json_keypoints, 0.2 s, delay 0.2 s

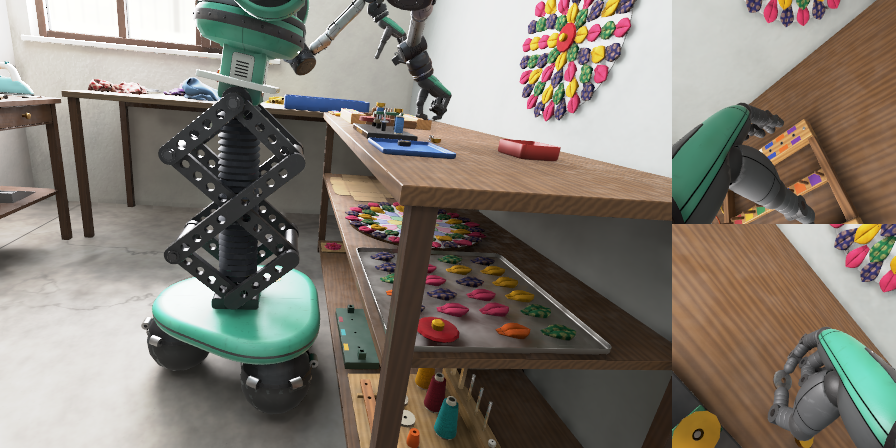R 524 36 852, 0 0 -100, 95 31 1, 9, tips 17 31 106, 18 65 108, 6 45 63, -10 42 57, -22 42 51. L 469 392 1051, 0 0 -100, -100 0 0, 96, tips 15 12 123, 21 -106 124, 4 -106 125, -13 -107 122, -28 -104 102. Base. Camera 119 -1169 916, 12 94 -31, 99 -10 9
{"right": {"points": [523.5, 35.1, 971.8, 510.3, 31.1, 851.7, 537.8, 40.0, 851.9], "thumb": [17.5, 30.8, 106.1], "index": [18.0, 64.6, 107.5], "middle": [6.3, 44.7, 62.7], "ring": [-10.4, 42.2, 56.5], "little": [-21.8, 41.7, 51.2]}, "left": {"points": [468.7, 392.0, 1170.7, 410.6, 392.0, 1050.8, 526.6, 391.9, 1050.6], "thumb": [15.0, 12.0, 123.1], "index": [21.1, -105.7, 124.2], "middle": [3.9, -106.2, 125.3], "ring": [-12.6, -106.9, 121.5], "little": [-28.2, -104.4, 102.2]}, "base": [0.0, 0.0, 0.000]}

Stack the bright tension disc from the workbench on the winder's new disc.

{"right": {"points": [463.1, 19.5, 1027.2, 453.6, 17.4, 907.2, 473.3, 21.0, 907.3], "thumb": [18.2, 40.5, 101.6], "index": [19.6, 54.8, 103.7], "middle": [6.3, 44.8, 62.7], "ring": [-10.6, 42.4, 56.4], "little": [-21.3, 41.7, 51.0]}, "left": {"points": [468.2, 391.9, 1170.9, 410.1, 391.9, 1050.9, 526.1, 391.8, 1050.8]}, "base": [0.0, -0.1, 0.000]}
